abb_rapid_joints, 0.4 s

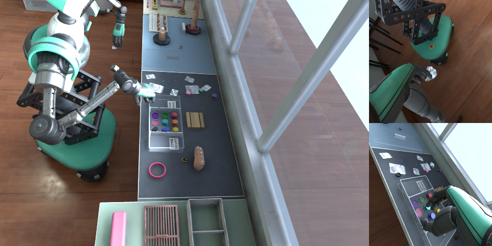R joints 28 74 5 127 88 -77 0, 455 -265 930, 0 0 -100, 79 61 0, 30, tips 16 24 124, 23 69 125, 6 70 125, -10 40 66, -21 39 60. L joints 75 110 -106 95 121 -61 -139, 203 564 650, 8 23 -97, 24 94 24, 92, tips 15 12 123, 21 -90 126, 4 -99 126, -13 -91 122, -31 -95 107. Torso joints 153. Base. Camera 514 -1077 1827, 11 62 -78, 99 0 14
T_ROB_R: MoveAbsJ [27.5,73.8,5.3,127.2,88.3,-77.4,0.2], vmax, fine, tool0;
T_ROB_R: g_MoveTo 30.4;
T_ROB_R: Set_thumb [15.5,24.1,124.4];
T_ROB_R: Set_index [23.5,69.4,125.4];
T_ROB_R: Set_middle [6.4,69.7,125.3];
T_ROB_R: Set_ring [-9.6,39.9,66.2];
T_ROB_R: Set_little [-21.2,39.4,59.6];
T_ROB_L: MoveAbsJ [74.5,110.1,-105.6,95.3,121.1,-60.7,-138.5], vmax, fine, tool0;
T_ROB_L: g_MoveTo 91.6;
T_ROB_L: Set_thumb [14.9,12.1,122.9];
T_ROB_L: Set_index [21.3,-89.9,125.6];
T_ROB_L: Set_middle [3.9,-99.1,125.5];
T_ROB_L: Set_ring [-12.5,-91.0,121.9];
T_ROB_L: Set_little [-30.9,-95.3,107.1];
Set_torso [152.5];
Set_base [0.0,0.0,0.0];

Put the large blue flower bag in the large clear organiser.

T_ROB_R: MoveAbsJ [27.4,73.7,5.5,127.2,88.3,-77.4,0.2], vmax, fine, tool0;
T_ROB_R: g_MoveTo 30.7;
T_ROB_R: Set_thumb [15.3,23.4,124.0];
T_ROB_R: Set_index [23.6,70.0,125.6];
T_ROB_R: Set_middle [6.4,69.6,124.9];
T_ROB_R: Set_little [-20.7,39.8,59.2];
T_ROB_L: MoveAbsJ [76.1,116.6,-96.6,93.6,128.9,-71.6,-126.8], vmax, fine, tool0;
T_ROB_L: Set_thumb [14.7,11.8,122.7];
T_ROB_L: Set_index [21.2,-90.6,125.6];
T_ROB_L: Set_middle [4.2,-98.0,125.4];
T_ROB_L: Set_ring [-12.6,-91.2,122.1];
T_ROB_L: Set_little [-30.9,-95.5,107.2];
Set_base [0.0,-0.2,0.0];
